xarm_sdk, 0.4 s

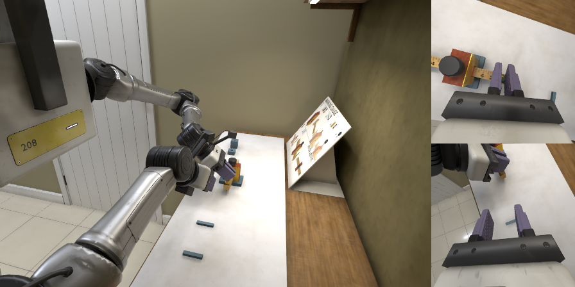R 442 87 163, 17 72 -67, 97 -23 0, 42. L 486 248 96, 71 8 -70, 11 -99 0, 10. Base. Camera 603 -438 526, -22 88 -42, 97 25 3
right.set_servo_cartesian([441.6, 86.8, 162.7, 179.9, -48.1, 76.9])
right.set_gripper_position(383)
left.set_servo_cartesian([485.7, 247.6, 95.8, 179.9, -45.9, 6.6])
left.set_gripper_position(87)
base.move(0.0, 0.0, 0.0)

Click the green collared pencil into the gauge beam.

right.set_servo_cartesian([441.6, 87.1, 162.8, 179.8, -48.1, 76.9])
left.set_servo_cartesian([485.7, 247.6, 100.8, 179.9, -45.9, 6.6])
left.set_gripper_position(184)
base.move(-0.2, 0.0, 0.0)
